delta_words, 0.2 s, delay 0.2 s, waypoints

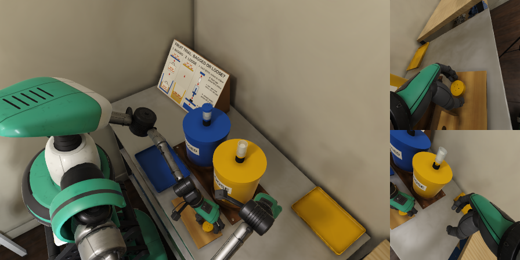R 177 813 361, -3 100 -3, 56 4 83, 44, tips 15 17 124, 24 76 125, 7 76 125, -10 40 66, -21 39 59. L 49 1097 452, 1 100 -2, -90 2 44, 53, tips 15 -13 124, 24 -81 125, 6 -81 125, -10 -40 66, -22 -39 60. Base. Camera 1898, 0 76 65, 100 0 0

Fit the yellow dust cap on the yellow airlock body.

R right 0t500501500i500500500m500499500r500500499l501500499 L down 1 tipaway 0 close 30t500486500i500517500m500516500r500500500l500500500 B500500500
